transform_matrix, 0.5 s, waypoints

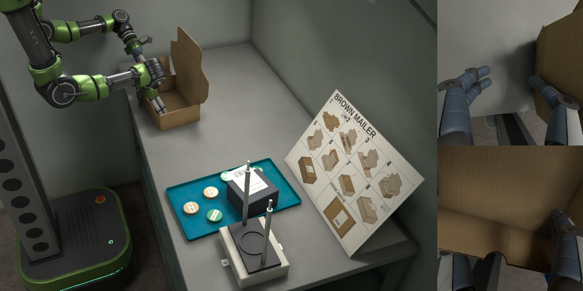R 428 -18 818, 10 6 -99, 44 -90 -1, 126, tips 0 -75 145, 12 75 147, -12 75 146. L 472 212 858, 31 -29 -91, 0 -95 30, 65, tips 0 42 146, 12 -41 147, -12 -39 146. Base. Camera 175 -1364 1814, 28 70 -66, 93 -37 0
right matrix: 0.890 0.445 0.102 0.428 0.441 -0.896 0.058 -0.018 0.117 -0.006 -0.993 0.818; gripper: 0.126; thumb: 0.000 -0.075 0.145; index: 0.012 0.075 0.147; middle: -0.012 0.075 0.146
left matrix: 0.952 -0.003 0.307 0.472 0.089 -0.954 -0.285 0.212 0.294 0.299 -0.908 0.858; gripper: 0.065; thumb: 0.000 0.042 0.146; index: 0.012 -0.041 0.147; middle: -0.012 -0.039 0.146
base: 0.000 0.000 0.000

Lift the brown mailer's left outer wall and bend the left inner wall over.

right matrix: 0.892 0.449 0.052 0.421 0.438 -0.887 0.146 -0.019 0.112 -0.108 -0.988 0.800; gripper: 0.118; thumb: 0.000 -0.076 0.145; index: 0.012 0.075 0.146; middle: -0.012 0.028 0.153
left matrix: 0.894 -0.208 0.398 0.502 0.085 -0.792 -0.605 0.150 0.441 0.575 -0.690 0.879; gripper: 0.014; thumb: 0.000 0.009 0.137; index: 0.012 -0.014 0.142; middle: -0.012 -0.012 0.141
